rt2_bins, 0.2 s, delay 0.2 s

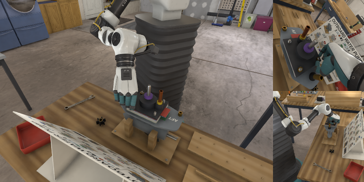R 430 -449 193, 0 0 -100, 93 -36 0, 8, tips 18 30 106, 18 63 107, 6 43 74, -10 40 66, -21 39 59. Base. Camera 797 -609 562, -71 35 -61, 44 90 1

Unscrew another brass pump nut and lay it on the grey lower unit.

0 128 129 128 127 128 73 249 128 132 128 129 125 128 128 129 129 128 128 128 128 128 128 128 128 128
